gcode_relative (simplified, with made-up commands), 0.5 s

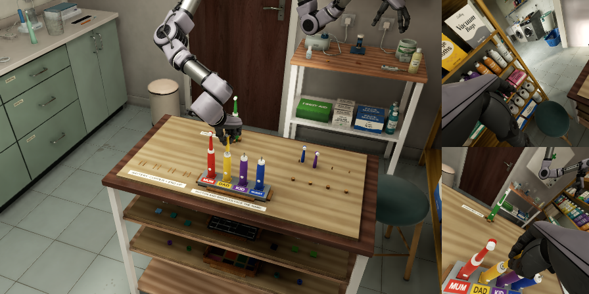R 327 -497 212, 2 8 -100, -9 99 8, 1, tips 15 39 123, 21 52 125, 5 56 125, -12 43 55, -28 40 51. L 520 278 461, 0 0 -100, -100 0 0, 96, tips 15 12 123, 26 -105 124, 5 -106 125, -16 -106 122, -40 -102 103. Base. Camera 1024 -1324 953, -54 61 -58, 75 66 0

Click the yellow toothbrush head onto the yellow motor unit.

T1 G91 G1 X-1.6 Y2.4 Z-12.3 A0.0 B0.0 C0.0 S0.0
T1 M100 (thumb) 1.5 8.3 -4.5
T1 M100 (index) -0.5 -3.1 -1.9
T1 M100 (middle) 0.0 -4.1 -2.6
